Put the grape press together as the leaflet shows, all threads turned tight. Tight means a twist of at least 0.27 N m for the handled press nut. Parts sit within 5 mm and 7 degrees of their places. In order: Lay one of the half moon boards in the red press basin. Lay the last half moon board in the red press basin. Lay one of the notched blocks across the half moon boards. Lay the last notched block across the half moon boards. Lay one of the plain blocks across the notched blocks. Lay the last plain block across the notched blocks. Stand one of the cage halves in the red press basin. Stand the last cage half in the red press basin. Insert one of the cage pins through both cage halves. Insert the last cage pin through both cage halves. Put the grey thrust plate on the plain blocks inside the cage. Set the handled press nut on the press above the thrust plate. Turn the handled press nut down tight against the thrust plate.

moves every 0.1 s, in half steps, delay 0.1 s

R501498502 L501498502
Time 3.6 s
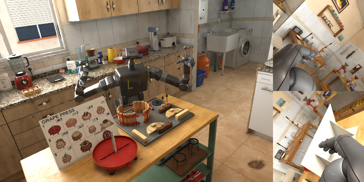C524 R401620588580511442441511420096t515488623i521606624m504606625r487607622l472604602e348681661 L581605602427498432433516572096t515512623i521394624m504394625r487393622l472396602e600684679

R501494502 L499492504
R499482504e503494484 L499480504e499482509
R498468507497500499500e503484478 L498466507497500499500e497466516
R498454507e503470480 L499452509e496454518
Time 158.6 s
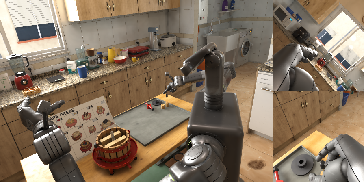C524 R544660600440575527543502590016t515525624i515569626m507544574r490540566l478539559e629602530 L417565398501498600599516500096t515512623i521394624m504394625r487393622l472396602e471641329

R516508520502506499500
hold
R500498500
hold
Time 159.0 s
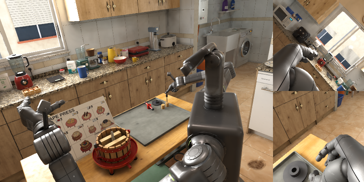C524 R549663607441575531547501588016t515525624i515569626m507544574r490540566l478539559e629602530 L417565398501499600599516500096t515512623i521394624m504394625r487393622l472396602e471641329

hold
hold
hold
R496498495
R494498494
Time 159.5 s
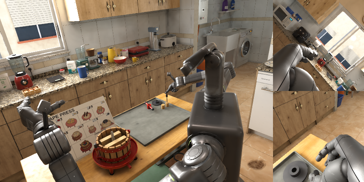C524 R549663606441575531548501588016t515525624i515569626m507544574r490540566l478539559e629602530 L417565398501498600599516500096t515512623i521394624m504394625r487393622l472396602e471641329

hold
hold
hold
R499506498
R501516497
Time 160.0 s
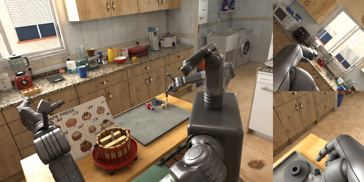C524 R549663606441575531548501588016t515525624i515569626m507544574r490540566l478539559e628603531 L417565398501498600599516500096t515512623i521394624m504394625r487393622l472396602e471641329

R501526496
R499530498
R499526498
R499516498
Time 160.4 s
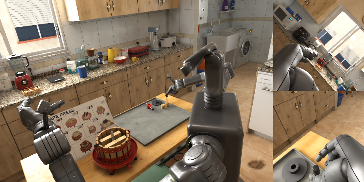C524 R549668606441575531548501588016t515525624i515569626m507544574r490540566l478539559e627603531 L417565398501498600599516500096t515512623i521394624m504394625r487393622l472396602e471641329

R499506498
hold
hold
hold
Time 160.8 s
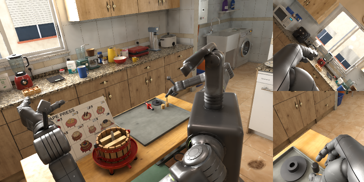C524 R549671606441575531548501588016t515525624i515569626m507544574r490540566l478539559e626604532 L417565398501498600599516500096t515512623i521394624m504394625r487393622l472396602e471641329

Rt500505500i500495500
hold
Rt500505500i500494500
Rt500504500i500494500
Rt500504500i500494500
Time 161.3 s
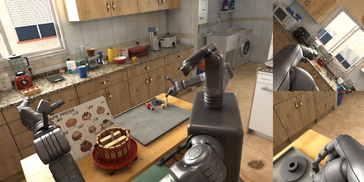C524 R549671606441575531548501588009t515530624i515564626m507544574r490540566l478539559e626604532 L417565398501498600599516500096t515512623i521394624m504394625r487393622l472396602e471641329

Rt500504500i501494500
Rt500501499i501497499
Rt500505498i501494498m500500499r500500499
Rt501510496i502490496m500500497r500500497l501500498
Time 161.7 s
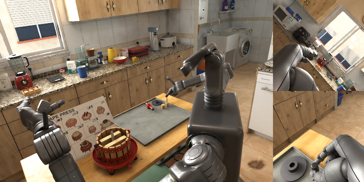C524 R549671606441575531548501588005t515531625i516559626m507544574r490540566l478539559e626604532 L417565398501498600599516500096t515512623i521394624m504394625r487393622l472396602e471641329

Rt501513496i501489496
R499492498t501512497m500500497r500500497l501501497
R499480498m500500497r500500497
R499464498m500500497l500500498e514500491
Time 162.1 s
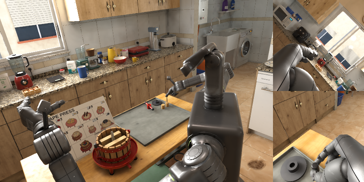C524 R549670606441575531548501588003t515533624i516558625m507544571r490540563l479540556e626604532 L417565398501498600599516500096t515512623i521394624m504394625r487393622l472396602e471641329

R499446498m500500497r500500497l500500498
R493430488500496500500
R480424469500492500500m500500497r500501497l500501498
R465432445500486500500
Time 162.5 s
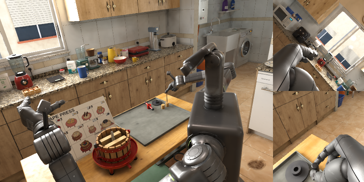C524 R548659604441575530546501589003t515533624i516558625m507544568r490540560l479540554e630603530 L417565398501498600599516500096t515512623i521394624m504394625r487393622l472396602e471641329

R451446424501478502500m500500497r500501498l500501498
R447460411501476502500
R444468410500474500500m500500497r499501498l500501498
R441470408500474500500
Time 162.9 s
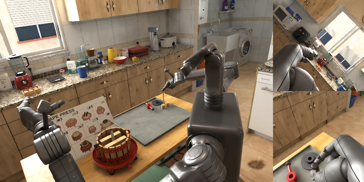C524 R538649588437574522533501594003t515533624i516559625m507544565r490541557l478541552e633601527 L417565398501498600599516500096t515512623i521394624m504394625r487393622l472396602e471641329

R441472408500474500500
R441472408501474502500m500501499r500502499
R441472408501474502500e491514510
R441474408500474500500e486514516
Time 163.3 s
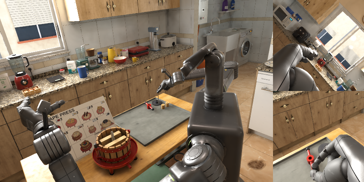C524 R527643569434574510516501599004t515533624i516559625m507545563r490542556l478542551e632600527 L417565398501498600599516500096t515512623i521394624m504394625r487393622l472396602e471641329

R441476407500474500500
R441478408498474501500
R441480407498474501500
R439480407501474502500
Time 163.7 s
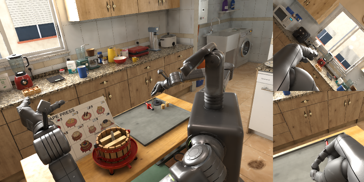C524 R515639550433574498497501600004t515533624i516559625m507545562r490543555l478542551e628603531 L417565398501498600599516500096t515512623i521394624m504394625r487393622l472396602e471641329

R439482407501474502500
R441484408501474502500
R441484407500472500500
R441486408500474500500
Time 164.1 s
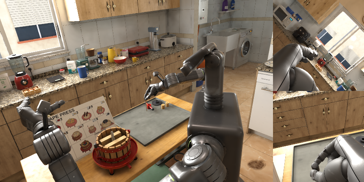C524 R503636530434574486479500598004t515533624i516559625m507545562r490543555l478542551e616607538 L417565398501498600599516500096t515512623i521394624m504394625r487393622l472396602e471641329

R438488405498474501500
R439490407498474501500
R441490407501472502500
R441494408501474502500e393518509
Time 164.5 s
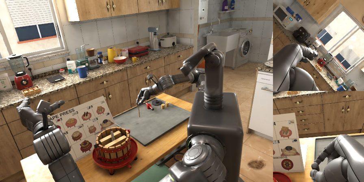C524 R492634513437573474463501593004t515533624i516559625m507545562r490543555l478542551e597613544 L417565398501498600599516500096t515512623i521394624m504394625r487393622l472396602e471641329

R441496407501474502500
R445496412498476501500
R454496425498478501500
R465498445500484500500
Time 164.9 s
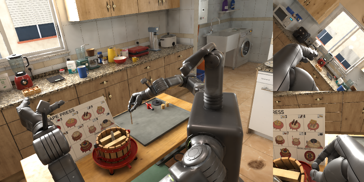C524 R479633492443573462445501584004t515533624i516559625m507545562r490543555l478542551e575617545 L416565398501498600599516500096t515512623i521394624m504394625r487393622l472396602e471641329

R478498461501488502500
R489498476
R496498489
hold
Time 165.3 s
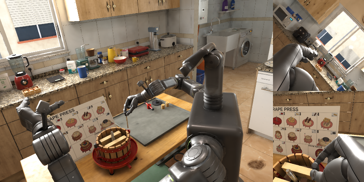C524 R475633484445573459440500580004t515533624i516559625m507545562r490543555l478542551e565619543 L416565398501498600599516500096t515512623i521394624m504394625r487393622l472396602e471641329

hold
Rt502511497
hold
R504498501
R507500502
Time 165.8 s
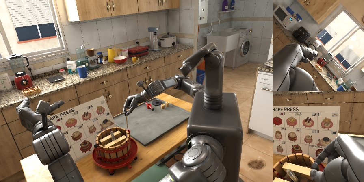C524 R475633484445573459440500580004t515533624i516559625m507545562r490543555l478542551e564619543 L416565398501498600599516500096t515512623i521394624m504394625r487393622l472396602e471641329

hold
R504498501
hold
hold
R500502500
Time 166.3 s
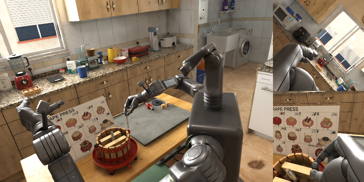C524 R475633484445573459440500580004t516533624i516559625m507545562r490543555l478542551e565619543 L416565398501498600599516500096t515512623i521394624m504394625r487393622l472396602e471641329

R500506500501500497500
R500510500
R500510500
R502514499
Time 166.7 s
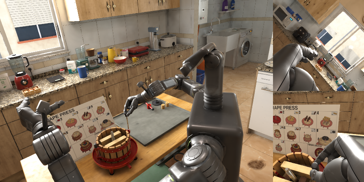C524 R475634484446574459440500580004t516533624i516559625m507545562r490543555l478542551e564619543 L416565398501498600599516500096t515512623i521394624m504394625r487393622l472396602e471641329

R502514499
R502514499
R502512499e505498502
R503510501
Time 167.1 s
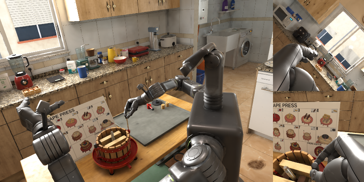C524 R475638484446574459440500580004t516533624i516559625m507545562r490543555l478542551e565621543 L416565398501498600599516500096t515512623i521394624m504394625r487393622l472396602e471641329

R503508501
hold
hold
hold
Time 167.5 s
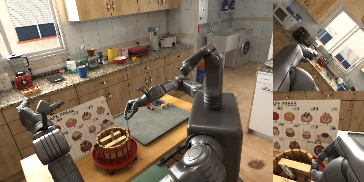C524 R475640484446574459440500580004t516533624i516559625m507545562r490543555l478542551e566621543 L416565398501498600599516500096t515512623i521394624m504394625r487393622l472396602e471641329

R502504499
R502512499
R504518499498500501500
R502522499
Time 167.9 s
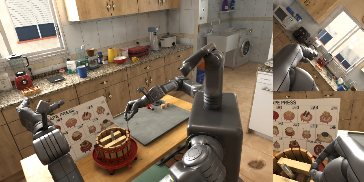C524 R475642484446574459440501580004t516533624i516559625m507545562r490543555l478542551e566621543 L416565398501498600599516500096t515512623i521394624m504394625r487393622l472396602e471641329

R502524499
R502526499
R502530499
R502532499
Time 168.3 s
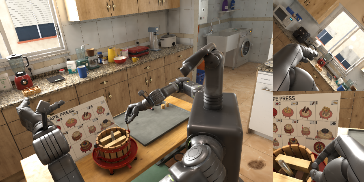C524 R475647484446573458440501580004t516533624i516559625m507545562r490543555l478542551e567624543 L416565398501498600599516500096t515512623i521394624m504394625r487393622l472396602e471641329

R503532501
R502528499
R502526499
R502522499
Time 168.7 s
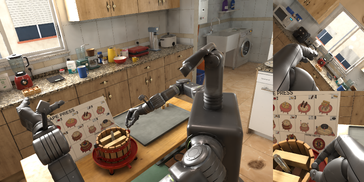C524 R475654484446573458440501580004t516533624i516559625m507545562r490543555l478542551e568627543 L416565398501498600599516500096t515512623i521394624m504394625r487393622l472396602e471641329

R502520499
R502516499
R502514499
R502510499
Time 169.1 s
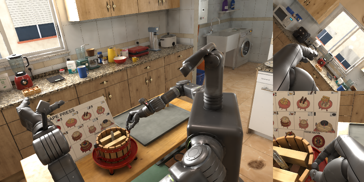C524 R475658484446573458440501580004t516533624i516559625m507545562r490543555l478542551e569629542 L416565398501498600599516500096t515512623i521394624m504394625r487393622l472396602e471641329

hold
hold
Rt501509498i501493498
Rt500503499i500497499
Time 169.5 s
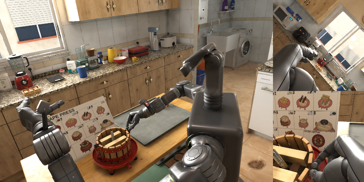C524 R475659484446573458440501580004t516533624i516558625m507545562r490543555l478542551e569630542 L416565398501498600599516500096t515512623i521394624m504394625r487393622l472396602e471641329

Rt500499500i500501500
Rt500499500i500501500
Rt500498500i500502500
Rt500498500i500502500
Rt500496500i499504500
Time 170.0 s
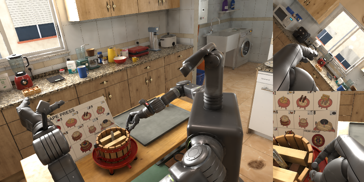C524 R475659484446573458440501580007t516531624i516561625m507545562r490543555l478542551e569630542 L416565398501498600599516500096t515512623i521394624m504394625r487393622l472396602e471641329

Rt500497500m500500502r500499502l500499501
Ri500503500m500499505r500498504l500498504
Rt499500500i500502500m500497506r500497505l500499503
R503496501m499500505r500499506l501499505
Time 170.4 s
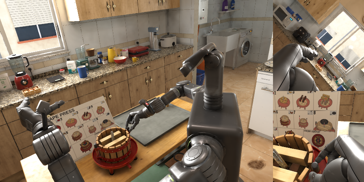C524 R475659484446573458440501580012t516528624i515565626m507544565r490542558l478540553e569630542 L416565398501498600599516500096t515512623i521394624m504394625r487393622l472396602e471641329

R503486501m499500503r500499504
R502474499m500500502l500500503
R502462499m500500502r500500502l500500502e496478506
R502456499m500500502r500500502
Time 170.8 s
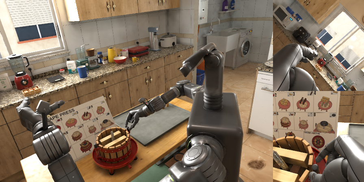C524 R475656484446573458440501580012t515528624i515566626m506543570r490540563l478540557e569629542 L416565398501498600599516500096t515512623i521394624m504394625r487393622l472396602e471641329

R502462499m500500502r500500502
R502472499m500500502r500500502l501500501
R502486499m500500502
Rm500500502
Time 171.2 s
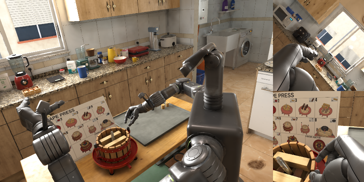C524 R475649484446573458440501580012t515528624i515566626m506543572r490540566l479540559e568625543 L416565398501498600599516500096t515512623i521394624m504394625r487393622l472396602e471641329

Rm500500502l500499501
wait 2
Rt500496501i500506501m499500505
Rt500484502i501518502m499505523
Rt500470501i504530501m498529544
Rt500466498i507531498m497552544
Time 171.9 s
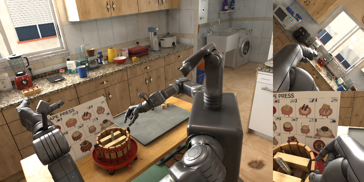C524 R475649484446573458440501580020t515523626i515573627m506543581r490540566l479539560e568625543 L416565398501498600599516500096t515512623i521394624m504394625r487393622l472396602e471641329

Rt500475496i506522496m498555527
Rt500487497i505511497m503534507
Rm503518500
hold
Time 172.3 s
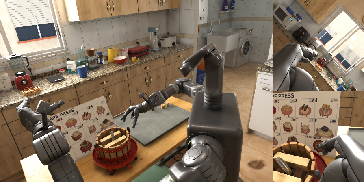C524 R475649484446573458440501580096t515490623i522603625m504599626r490540566l479539560e568625543 L416565398501498600599516500096t515512623i521394624m504394625r487393622l472396602e471641329

hold
R504498516502500499500t500502501i500497501m500496500
R507498536503502497500t500508501i500491501m500489500
R510500558504506494500t500511501i500488501m500488500
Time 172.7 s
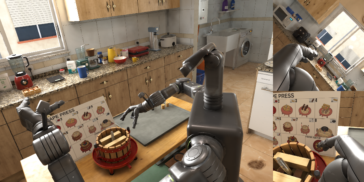C524 R475649485446573459440501580096t515488623i524605625m506605625r490540566l479539560e568625543 L416565398501498600599516500096t515512623i521394624m504394625r487393622l472396602e471641329

R514502574507508491500t500513501i500489500m500488500
R518506591509508488500i500490499m500488500
R521508605508508487500t500505499i500489500m500488500
R525510610508510487500t500503498i500489500m500490500
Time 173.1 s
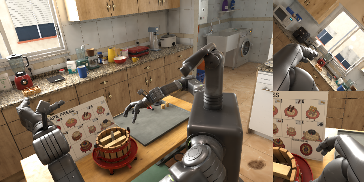C524 R477650500449578465444500583072t515503626i523590626m506590625r490540566l479539560e578621545 L416565398501498600599516500096t515512623i521394624m504394625r487393622l472396602e471641329

R527512609510510486500t500508499i500495500m500495500
R529514611510510486500t500507500i501500500m501500500
R530516608510510486500t500504500i500497500m500497500r500500499l500500499
R532518607508510487500i500498500m500498500r499500500l500501500
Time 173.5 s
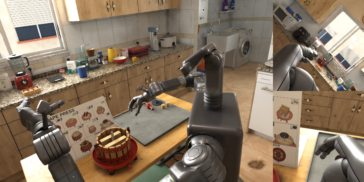C524 R482653520454584472448501586058t515508624i523581625m506581625r490540566l479539560e590617545 L416565398501498600599516500096t515512623i521394624m504394625r487393622l472396602e471641329

R534518607507510485500i500499500m500499500r499500500
R534518607507510485500t500506500i500498500m500498500r500500499l501500500
R536520606510510486500t500502500i500499500m500501500r501500500
R537522603510510486500t500502500i500498500m500499500
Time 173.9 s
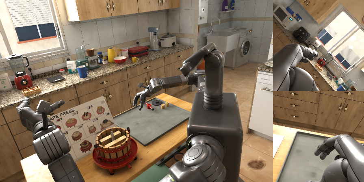C524 R488657543462590479454501589054t515510624i524580625m506579625r489540566l478539560e597615544 L416565398501498600599516500096t515512623i521394624m504394625r487393622l472396602e471641329

R540524600507510485500t500501500i500501500m500501500
R542524600507510485500i500501500
R542526600507510485500
R543528597505510485500
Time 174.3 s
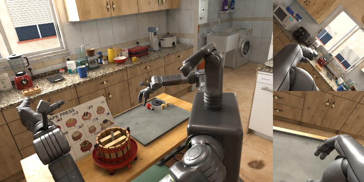C524 R496663565470594486461501592050t515514624i524579625m506579625r490540566l479539559e600614543 L416565398501498600599516500096t515512623i521394624m504394625r487393622l472396602e471641329

R545528596505510485500
R547530596507510485500
R547532596507510485500e489498504
R551534594505510485500e482500504
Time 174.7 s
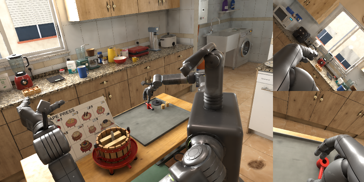C524 R507670588481598492468501595050t515514624i524579625m506579625r490540566l479539559e599615543 L416565398501499600599516500096t515512623i521394624m504394625r487393622l472396602e471641329

R551530594506510487500e480508503
R554536591505510485500
R555536587505510485500
R548532574506508487500
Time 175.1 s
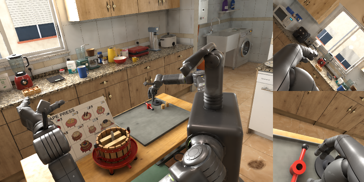C524 R518677608491600497474501597050t515514624i524579625m506580625r490540566l479539559e595617544 L416565398501498600599516500096t515512623i521394624m504394625r487393622l472396602e471640329

R541524560505506490500
R530516542504504492500
R521510529502504495500
R511504513
